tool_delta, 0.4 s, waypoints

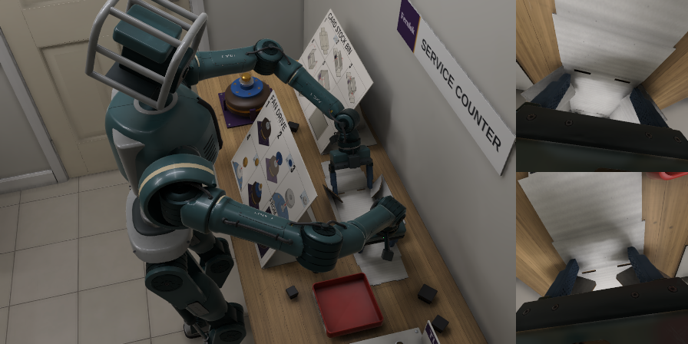R 260 1277 878, -4 98 20, -98 0 -19, 80. L 219 1266 1082, 9 89 -45, 98 1 20, 97. Base. Camera 2153, -4 74 67, 100 5 0

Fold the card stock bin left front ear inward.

R502501509500500500499 L488500509500499500483 B499500500
